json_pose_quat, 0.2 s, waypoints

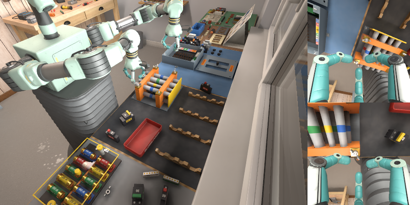R 330 184 917, -1 -1 -100, -51 -86 1, 40, tips 0 -30 132, 19 17 130, -25 15 132. L 445 447 1010, 0 0 -100, 77 -64 0, 33, tips 0 24 133, 21 -12 133, -21 -12 133. Base. Camera 814 -429 1492, -36 61 -70, 88 48 -4
{"right": {"position": [0.330, 0.184, 0.917], "rotation": [0.005, 0.964, -0.265, -0.004], "gripper": 0.040, "thumb": [0.000, -0.030, 0.132], "index": [0.019, 0.017, 0.130], "middle": [-0.025, 0.015, 0.132]}, "left": {"position": [0.445, 0.447, 1.010], "rotation": [0.001, 0.905, 0.426, 0.000], "gripper": 0.033, "thumb": [0.000, 0.024, 0.133], "index": [0.021, -0.012, 0.133], "middle": [-0.021, -0.012, 0.133]}, "base": [0.000, 0.000, 0.000]}

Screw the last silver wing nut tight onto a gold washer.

{"right": {"position": [0.355, 0.122, 0.917], "rotation": [0.016, 0.948, -0.318, -0.016], "gripper": 0.043, "index": [0.026, 0.015, 0.132], "middle": [-0.026, 0.015, 0.133]}, "left": {"position": [0.445, 0.446, 1.010], "thumb": [0.000, 0.025, 0.133], "middle": [-0.021, -0.013, 0.133]}}
